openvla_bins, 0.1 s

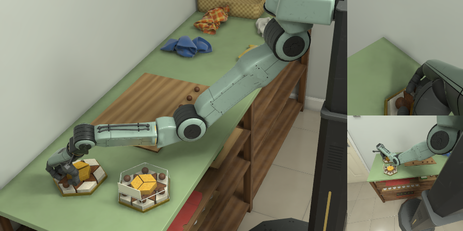R -383 236 1736, 8 81 58, -87 -23 44, 19, tips 22 30 128, 23 83 130, 8 52 89, -13 49 80. Base. Camera 1996, -8 -81 -58

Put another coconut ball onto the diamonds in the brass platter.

134 120 130 128 128 128 42 128 128 128 128 128 128 128 128 128 128 128 128 128 128 128
